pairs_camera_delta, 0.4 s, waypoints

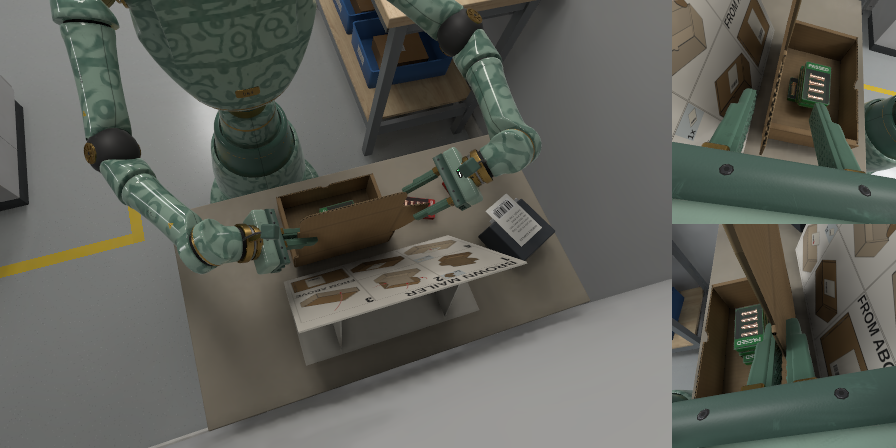R -53 27 813, 78 -5 62, 32 89 -33, 6. L 160 -45 836, -80 44 41, -32 -89 33, 50. Base. Camera 946, 6 -36 -93

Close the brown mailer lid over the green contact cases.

R: position x=+0 y=+0 z=+0 rotation rx=-0.3 ry=-0.3 rz=+0.2 grip=-6 | L: position x=+3 y=-34 z=+28 rotation rx=-0.6 ry=-0.9 rz=+0.5 | base forward=+0 left=+0 turn_left=+0.0
